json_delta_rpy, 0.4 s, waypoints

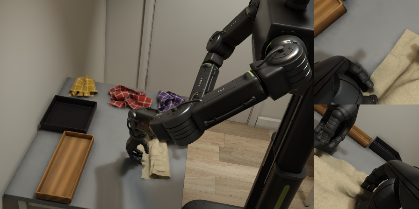R 388 -37 24, 20 13 -97, 98 1 21, 19, tips 15 28 102, 18 58 105, 3 62 105, -11 57 102, -24 58 92. L 424 75 45, -58 -12 -81, -81 -1 58, 13, tips 13 -27 104, 18 -52 105, 3 -53 105, -11 -53 102, -23 -54 92. Base. Camera 336 1093 1111, 5 -78 -63, -98 -15 11

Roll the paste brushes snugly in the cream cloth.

{"right": {"position": {"x": 1.3, "y": -1.1, "z": -4.8}, "rotation": {"roll": -0.2, "pitch": 0.0, "yaw": -0.1}, "grip": 0.20, "thumb": {"thumb_x": -1.3, "thumb_y": -0.2, "thumb_z": 0.9}, "index": {"index_x": 0.0, "index_y": -2.8, "index_z": -0.5}, "middle": {"middle_x": 0.0, "middle_y": -3.6, "middle_z": 0.3}, "ring": {"ring_x": 0.0, "ring_y": -1.8, "ring_z": -0.1}, "little": {"little_x": 0.1, "little_y": -1.4, "little_z": 0.0}}, "left": {"position": {"x": 1.5, "y": -1.4, "z": -12.6}, "rotation": {"roll": 0.2, "pitch": 1.5, "yaw": 0.1}, "grip": 0.11, "thumb": {"thumb_x": 0.0, "thumb_y": -0.7, "thumb_z": -0.2}, "index": {"index_x": 0.0, "index_y": 1.1, "index_z": -0.5}, "middle": {"middle_x": 0.0, "middle_y": 2.0, "middle_z": 0.4}, "ring": {"ring_x": 0.0, "ring_y": 1.6, "ring_z": 0.0}, "little": {"little_x": 0.0, "little_y": 1.0, "little_z": 0.0}}}
